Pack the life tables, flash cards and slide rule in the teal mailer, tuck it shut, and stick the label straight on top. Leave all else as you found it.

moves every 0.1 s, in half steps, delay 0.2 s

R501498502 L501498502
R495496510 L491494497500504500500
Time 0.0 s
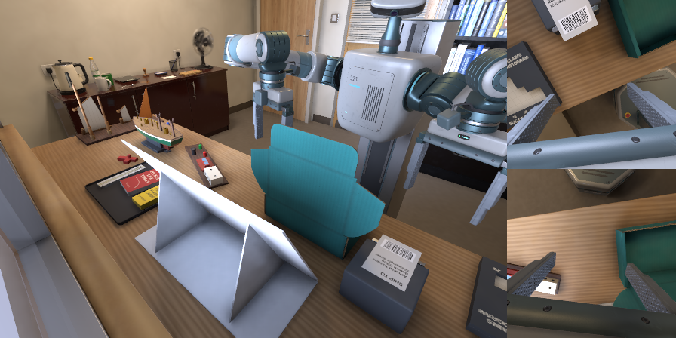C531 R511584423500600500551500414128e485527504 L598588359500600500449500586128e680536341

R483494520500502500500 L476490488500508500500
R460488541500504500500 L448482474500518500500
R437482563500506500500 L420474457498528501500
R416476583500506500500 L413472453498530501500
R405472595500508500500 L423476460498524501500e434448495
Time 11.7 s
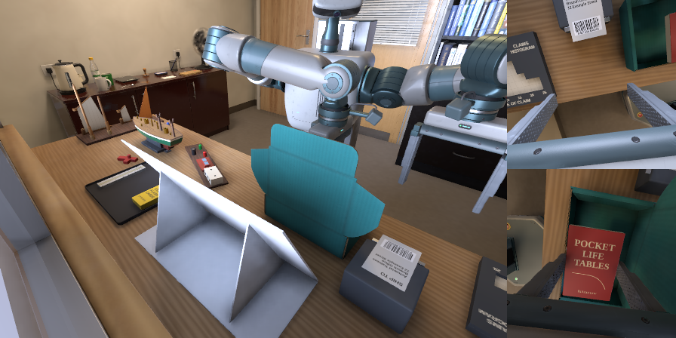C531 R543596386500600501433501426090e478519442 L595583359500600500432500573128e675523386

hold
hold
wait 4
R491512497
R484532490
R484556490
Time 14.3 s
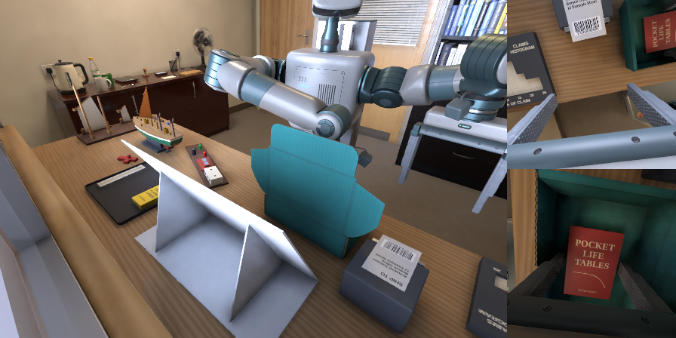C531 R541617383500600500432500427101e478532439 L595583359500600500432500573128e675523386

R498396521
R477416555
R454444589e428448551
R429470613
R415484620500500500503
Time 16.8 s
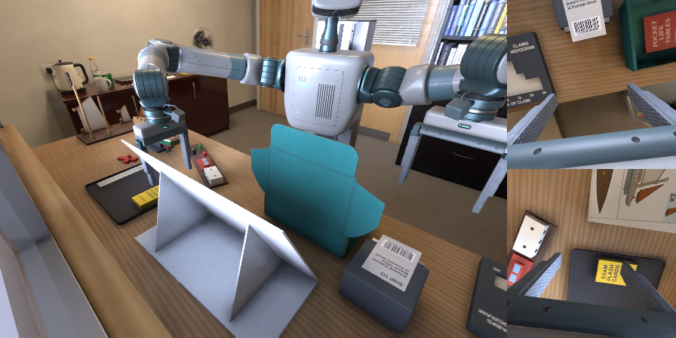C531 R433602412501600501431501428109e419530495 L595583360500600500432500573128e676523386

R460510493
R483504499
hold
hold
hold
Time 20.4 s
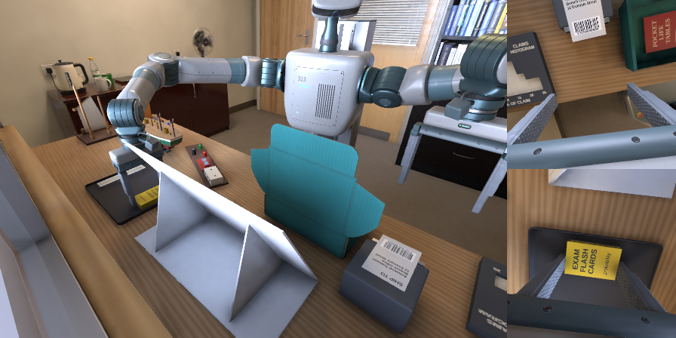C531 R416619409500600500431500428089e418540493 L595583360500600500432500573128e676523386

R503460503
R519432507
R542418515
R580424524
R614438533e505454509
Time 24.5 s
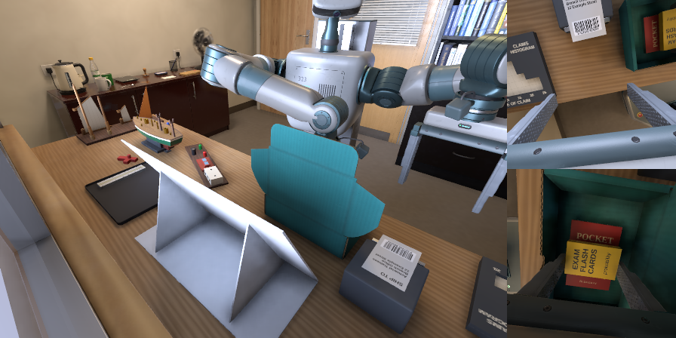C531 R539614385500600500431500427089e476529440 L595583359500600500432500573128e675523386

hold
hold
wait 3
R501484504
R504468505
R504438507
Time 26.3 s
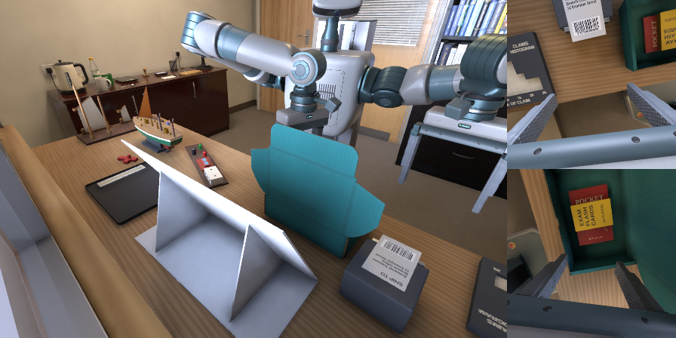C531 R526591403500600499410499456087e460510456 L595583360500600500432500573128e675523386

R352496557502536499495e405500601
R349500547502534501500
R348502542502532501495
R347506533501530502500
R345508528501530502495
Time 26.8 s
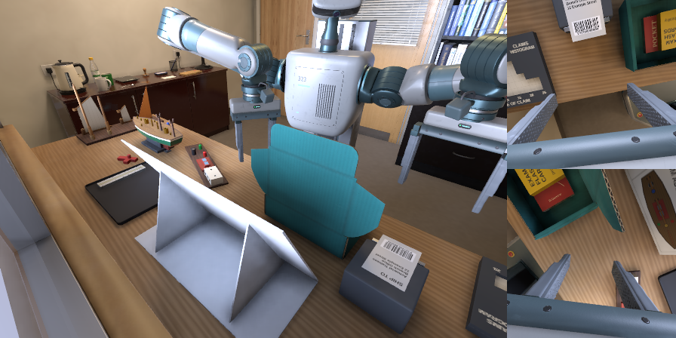C531 R496590416500600500401500483076e438508477 L595583360500600500432500573128e676523386

R344510524501528502500e445526581
R345512519500528500496e453526575
R344512515500528500500
R343512514501528502495
R343514514501528502500
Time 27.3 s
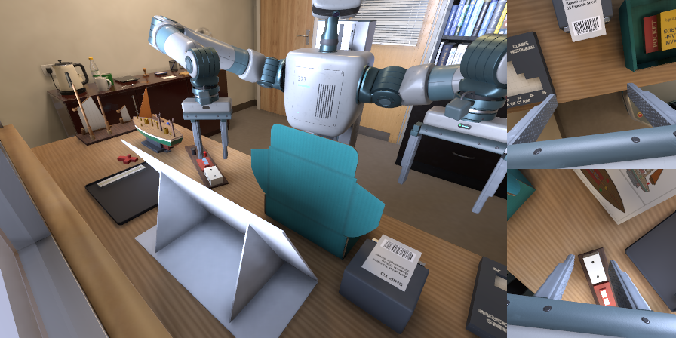C531 R464592421501600500400501505062e424513496 L595583360500600500432500573128e676523386

R345516513501528502495
R345518511499528502500
R345518511499528502495e483528526
R345520511499528502500e488526514
R345522513501530502497e490528503
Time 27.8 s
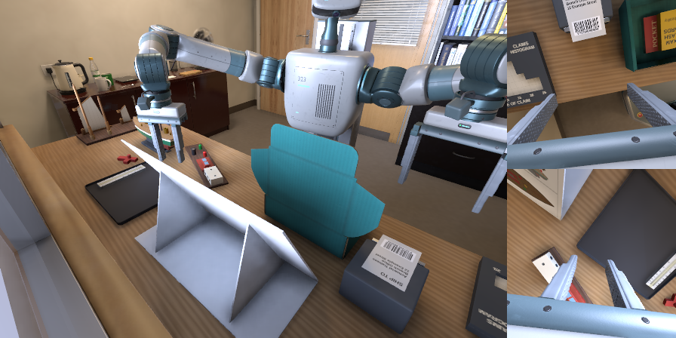C531 R431595423501600501403501525052e417520507 L595583360500600500432500573128e676523386

R345522513501532502500e494530493
R346522515499534502500
R351526518499538502500
R361526519499540502500
R390524516501534502500
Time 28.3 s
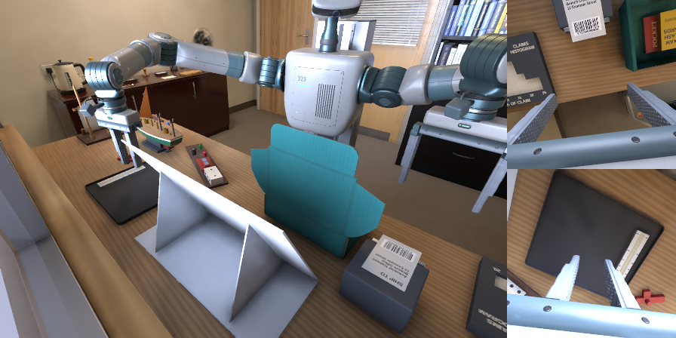C531 R398600426501600501411501546044e415526509 L595583360500600500432500573128e676523386

R424520510499526502500
R458512506
hold
R496500501501502502500
hold
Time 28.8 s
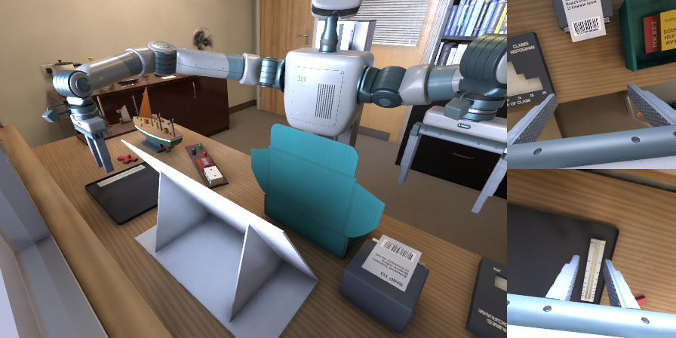C531 R376605429501600500424501565044e415532505 L595583360500600500432500573128e676523386

hold
hold
R498506499
R495516497
R489532493
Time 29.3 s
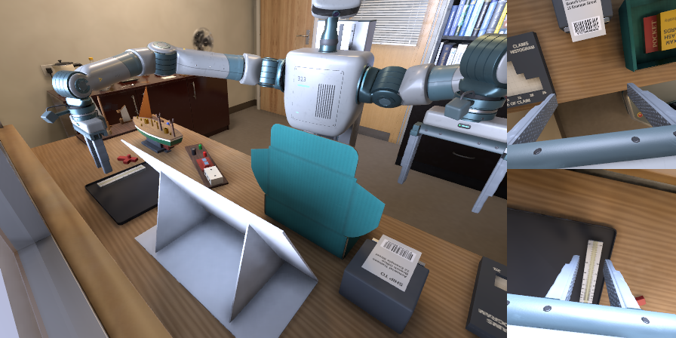C531 R376605429500600500424500565044e415532504 L595583360500600500432500573128e676523386

R486546489
R489558491
R493558496498502501496
R498544501
R499526502498500501494
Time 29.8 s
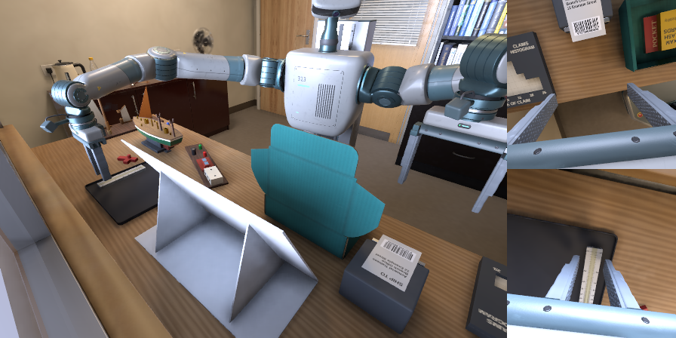C531 R374612427500600501424500565044e416537500 L595583360500600500432500573128e676523386

R499512504500500500500
R499506504500500500494
hold
R497502505500500500494
hold
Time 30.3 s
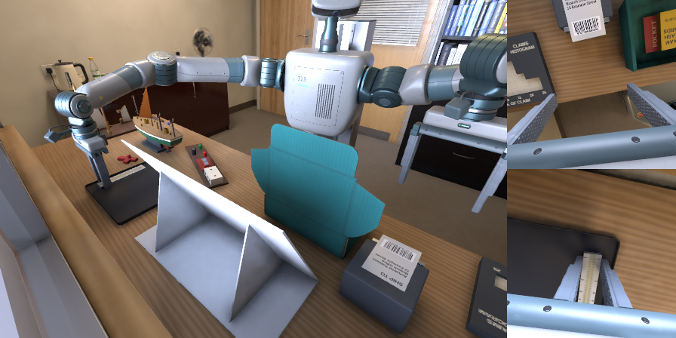C531 R373619427500600500425500566031e415540500 L595583360500600500432500573128e676523386

hold
hold
R501484502
R502464501
R516436499
R541420496500498500500
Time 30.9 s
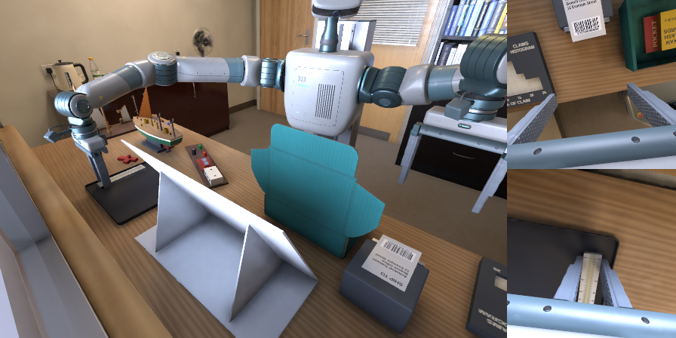C531 R373618427500600500424500566031e415540500 L595583360500600500432500573128e676523386

R579424493500490500500e502444522
R612438490500480500500
R634452489502472499500
R645462490501468498500
R650466491501468498500
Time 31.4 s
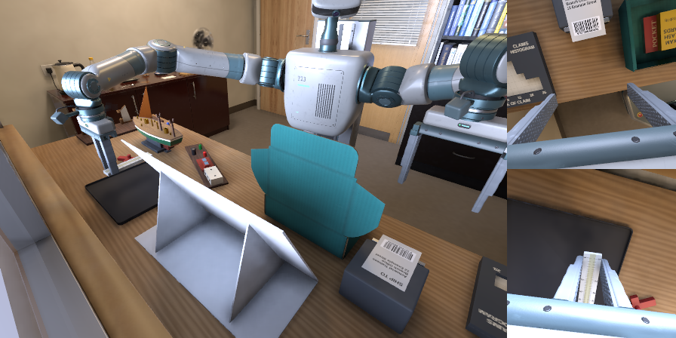C531 R386604425499600500420500560031e415531505 L595583360500600500432500573128e676523386

R650468493499468498500
R652470492499468498500e512468492
R652472492499470498500e516468483
R652476492501470498500e519468473
R650476493501472498500
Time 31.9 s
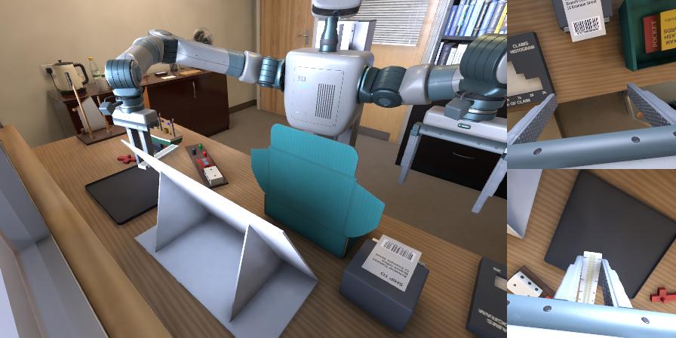C531 R417598423499600500409499540031e416523508 L595583360500600500432500573128e676523386

R652476492501472498500
R652476492501472498500
R652478490501472498500
R649480489499472498500e539470436
R651482488499472498500
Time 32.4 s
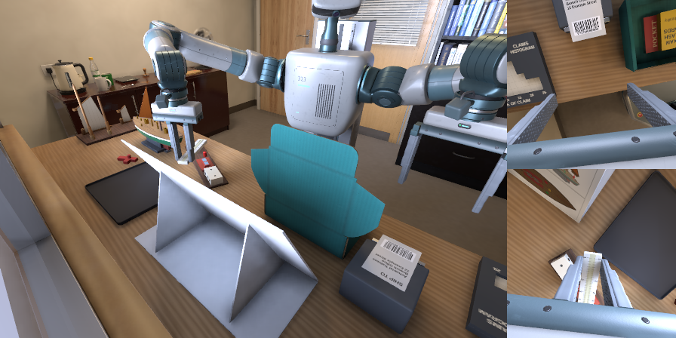C531 R448593421499600500402499521031e421516502 L595583360500600500432500573128e676523386

R650482486499470498500
R649484482500470500500
R648486479500470500500
R649488474499470498500e573480409
R648490470499468498500
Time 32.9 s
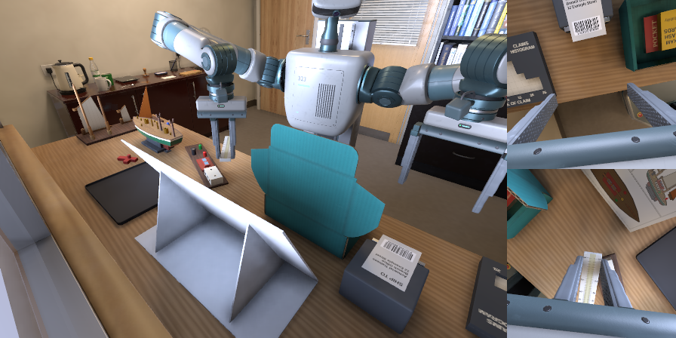C531 R480589417499600500400499500031e430510488 L595583360500600500432500573128e676523386

R644492465499468498500
R642494459499466498500
R640498452499466498500
R640500444499464498500
R635506435500464500500e614518407
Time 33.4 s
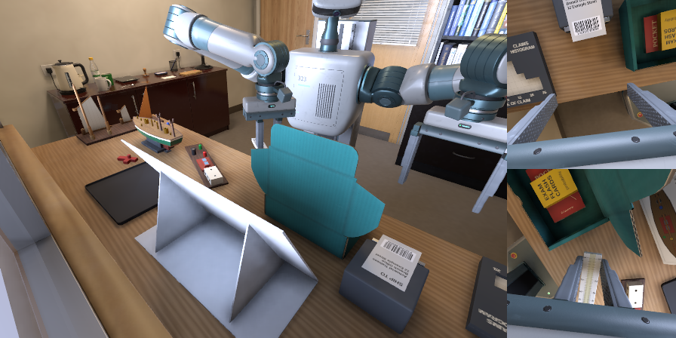C531 R511588409500600500403500476031e447506468 L595583359500600500432500573128e676523386

R630510426500462500500e620526412
R621514418499460498500e623536415
R615518409498456499500
R602522403498452499500
R588528403498450499500
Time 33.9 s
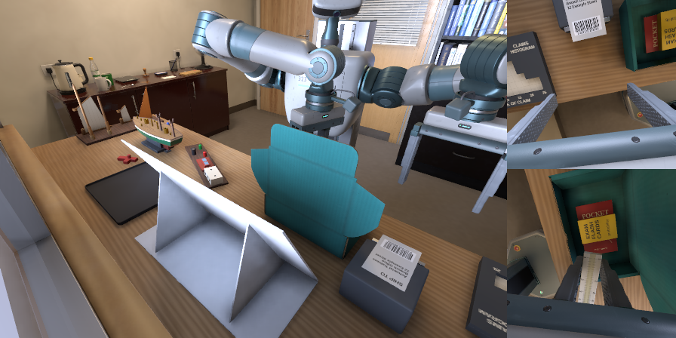C531 R538590394500600501413500451031e471510449 L595583359500600500432500573128e675523386

R561526419498460499500
R537522441498472501500
R516514468
R504506486
hold
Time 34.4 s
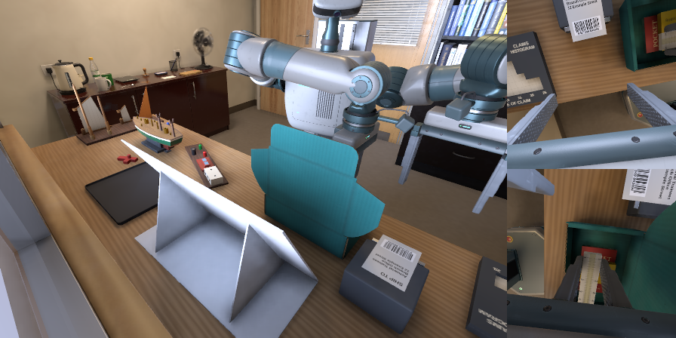C531 R554595377500600501431501428031e493521437 L595583359500600500432500573128e675523386

hold
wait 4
R497498505
hold
hold
hold
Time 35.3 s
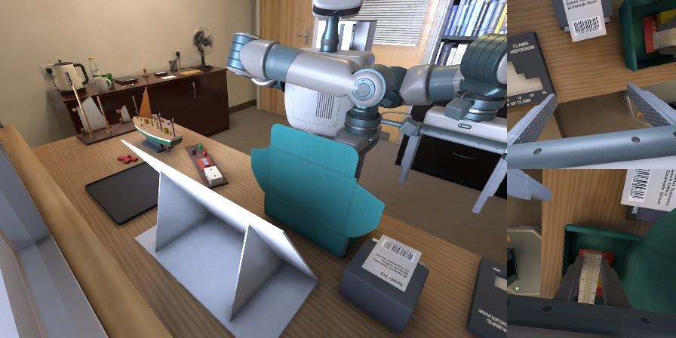C531 R554596376500600501432500427031e495522436 L595583359500600500432500573128e675523386

hold
R493512496
R488532489
R488556489
R492570494
R496560499
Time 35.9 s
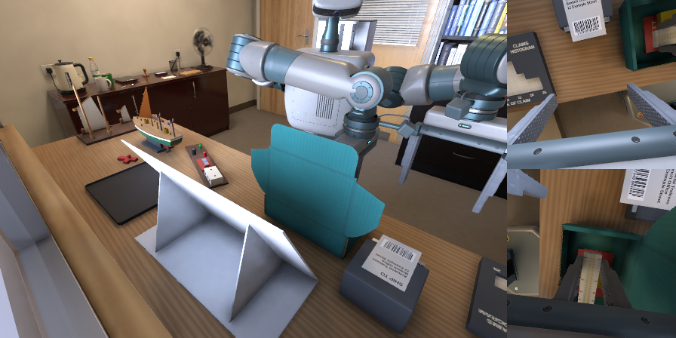C531 R553598375500600501432500427031e494524436 L595583360500600500432500573128e675523386

R499542502
R499524502
R501514502498500499512
hold
hold
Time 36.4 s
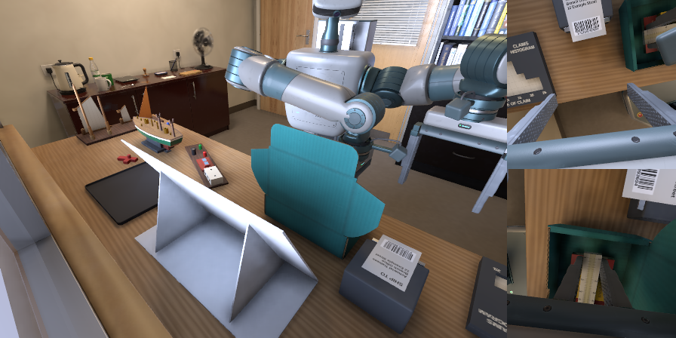C531 R552609374500600501432500427031e493530434 L595583359500600500432500573128e675523386

R499498502500500500500
hold
hold
R501486504
R502472508
R498450515
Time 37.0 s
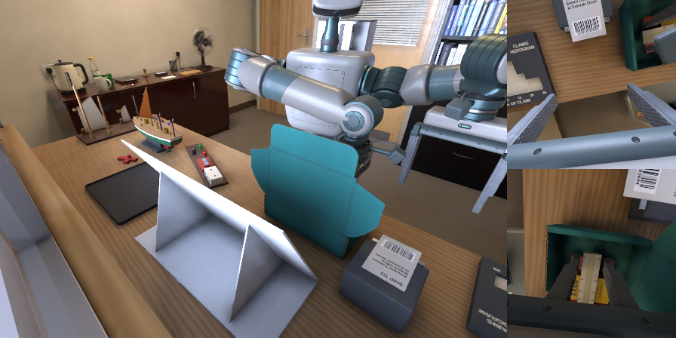C531 R552610374500600500432500427043e493531434 L595583359500600500432500573128e675523386

R492434528 L497498505500500500494
R468432553 L488496510
R442438578 L474496518500500500482
R420448597 L449494532
R411454606500500500497e387450563 L426494545500500500480
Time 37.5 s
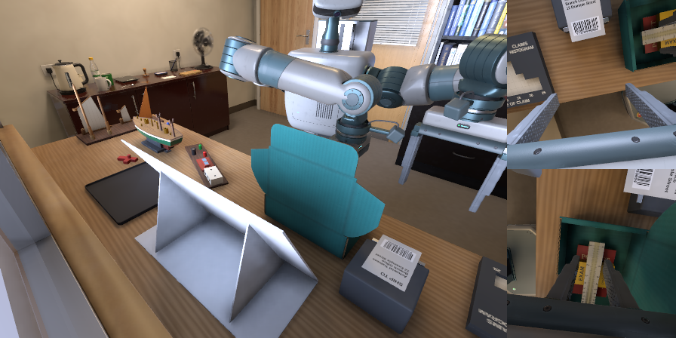C531 R549600379500600500432500427043e489524437 L594583360500600500432500573108e675523386

R408456611e389454569 L408492555
R408456611e393458574 L397492560500500500480
R408456611e396464579 L394492565
R410458611e400468584 L394494565500500500482
R411458608e407472588 L396494563
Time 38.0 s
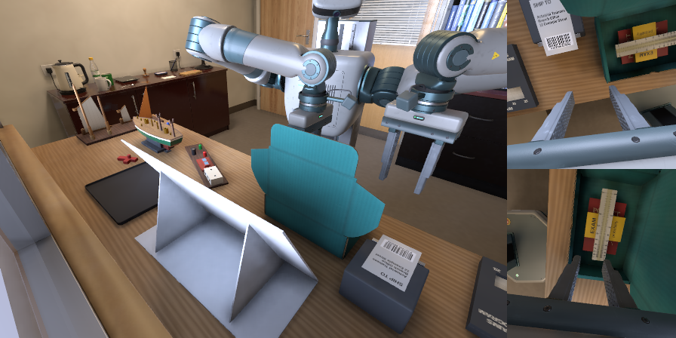C531 R531590400500600499432499427040e466513450 L578582369501600500432501573064e663514381

R417462600e415478586 L403494560501500502494
R434470580e435486570 L423494548
R453478558e455492551 L446494535
R475486535 L470496519
hold
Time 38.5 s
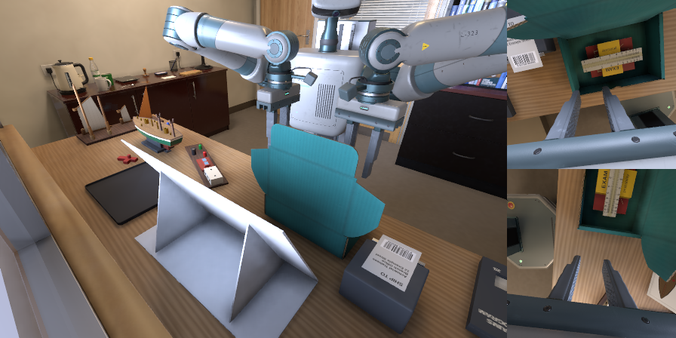C531 R514583420500600499432499427040e446507469 L558581381501600500431501573040e643503378

hold
hold
hold
B497505499
B493513497
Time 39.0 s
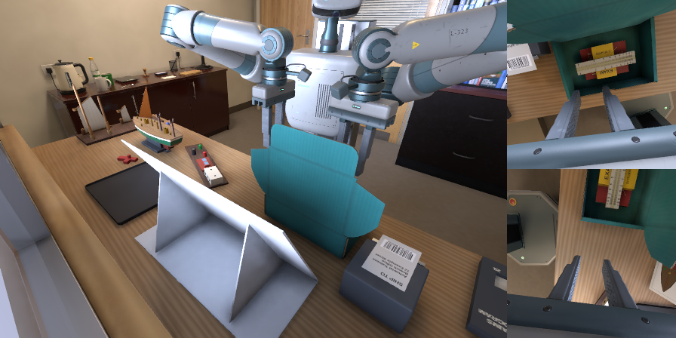C531 R512582423500600500432500427040e443506472 L555581382500600500431500573040e639502377

B487523494
B482532492
B478540491
B475547489
B472552487
